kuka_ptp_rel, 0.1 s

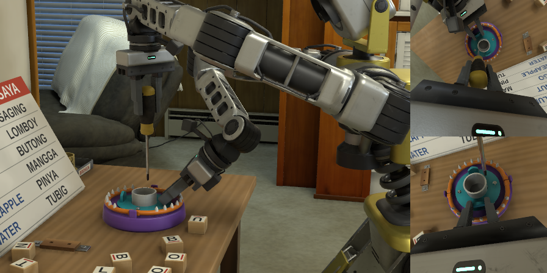R joints 97 6 -114 116 -133 95 128, 427 -11 52, 72 -15 -68, -20 -98 0, 26. L joints 113 1 -95 62 114 -97 7, 469 -39 234, -2 -1 -100, 82 57 -2, 31. Torso joints 310. Base. Camera 366 1322 522, -1 -97 -25, -100 1 1

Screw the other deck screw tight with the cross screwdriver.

R: GRIP(16.3)
L: PTP_REL {A1 0.27, A2 -1.23, A3 -0.97, A4 -1.07, A5 1.05, A6 0.44, A7 10.39}
L: GRIP(21.7)
